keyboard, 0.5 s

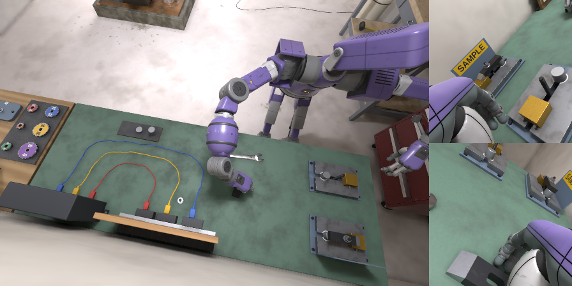R 146 861 181, 0 100 0, 93 0 -36, 50, tips 15 15 124, 24 79 126, 6 79 125, -10 40 67. L 735 726 237, -1 100 -1, 59 1 81, 45, tips 15 -17 124, 24 -77 125, 6 -77 126, -10 -40 66. Base. Camera 878, 4 91 40, 100 -4 0

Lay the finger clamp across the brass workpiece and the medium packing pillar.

R> x14 thumb 0 9 0 index 0 -9 0 middle 0 -8 0 L> d2 x1
